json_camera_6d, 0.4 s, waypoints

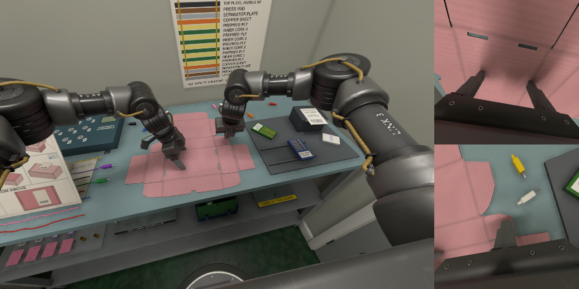R 43 -39 731, -6 39 92, 99 -7 9, 0. L -139 51 666, 26 64 72, -11 -73 68, 90. Base. Head -10 47. Camera 539, 0 -68 -73
{"right": {"position": [0.043, -0.039, 0.731], "rotation": [-0.099, -0.916, 0.388, 0.993, -0.069, 0.091], "gripper": 0.000}, "left": {"position": [-0.139, 0.051, 0.666], "rotation": [-0.959, 0.258, 0.121, -0.110, -0.726, 0.678], "gripper": 0.090}, "base": [0.000, 0.000, 0.000], "head": [-0.175, 0.820]}

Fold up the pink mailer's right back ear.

{"right": {"position": [0.071, -0.031, 0.746], "rotation": [-0.124, -0.914, 0.386, 0.990, -0.088, 0.108], "gripper": 0.000}, "left": {"position": [-0.139, 0.058, 0.674], "rotation": [-0.959, 0.257, 0.119, -0.111, -0.726, 0.679], "gripper": 0.090}, "base": [0.000, 0.000, 0.000], "head": [-0.174, 0.820]}
